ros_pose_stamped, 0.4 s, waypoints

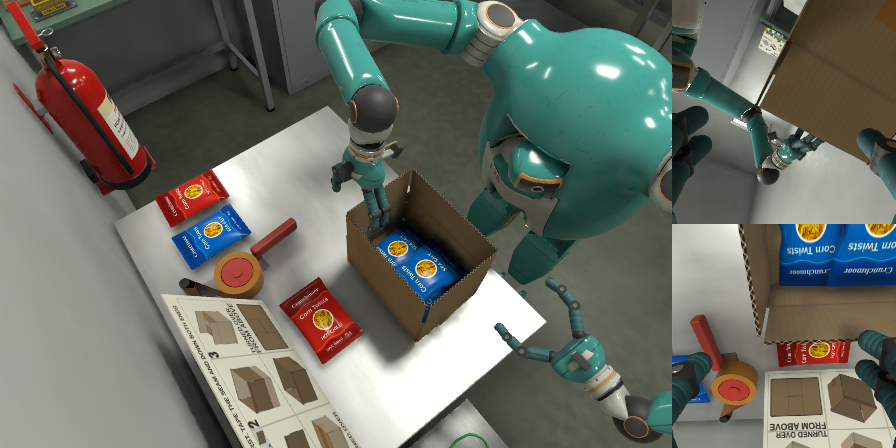R 484 -111 258, 16 1 -99, -3 100 0, 105, tips 0 -61 146, 12 60 146, -12 60 146. L 331 217 180, 2 -100 2, 90 1 -43, 106, tips 0 62 145, 12 -61 147, -12 -61 147. Base. Camera 761 280 987, -26 -45 -86, -82 57 -4
right_pose: {position: {x: 0.4844, y: -0.1111, z: 0.2580}, orientation: {x: -0.016, y: 0.997, z: 0.003, w: 0.080}}
right_gripper: {position: 0.1045}
right_thumb: {thumb_x: 0.0000, thumb_y: -0.0614, thumb_z: 0.1455}
right_index: {index_x: 0.0115, index_y: 0.0601, index_z: 0.1464}
right_middle: {middle_x: -0.0115, middle_y: 0.0604, middle_z: 0.1464}
left_pose: {position: {x: 0.3311, y: 0.2174, z: 0.1797}, orientation: {x: 0.367, y: 0.598, z: -0.600, w: 0.385}}
left_gripper: {position: 0.1062}
left_thumb: {thumb_x: 0.0000, thumb_y: 0.0621, thumb_z: 0.1451}
left_index: {index_x: 0.0115, index_y: -0.0612, index_z: 0.1468}
left_middle: {middle_x: -0.0115, middle_y: -0.0611, middle_z: 0.1469}
base: {forward: 0.0000, left: 0.0000, turn_left: 0.000}

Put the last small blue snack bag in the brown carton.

right_pose: {position: {x: 0.5649, y: -0.2349, z: 0.2445}, orientation: {x: -0.017, y: 0.983, z: 0.003, w: 0.181}}
right_gripper: {position: 0.1049}
right_thumb: {thumb_x: 0.0000, thumb_y: -0.0620, thumb_z: 0.1455}
right_index: {index_x: 0.0115, index_y: 0.0601, index_z: 0.1470}
right_middle: {middle_x: -0.0115, middle_y: 0.0599, middle_z: 0.1469}
left_pose: {position: {x: 0.3312, y: 0.2171, z: 0.1793}, orientation: {x: 0.367, y: 0.598, z: -0.600, w: 0.384}}
left_gripper: {position: 0.1066}
left_thumb: {thumb_x: 0.0000, thumb_y: 0.0623, thumb_z: 0.1451}
left_index: {index_x: 0.0115, index_y: -0.0615, index_z: 0.1469}
left_middle: {middle_x: -0.0115, middle_y: -0.0615, middle_z: 0.1468}
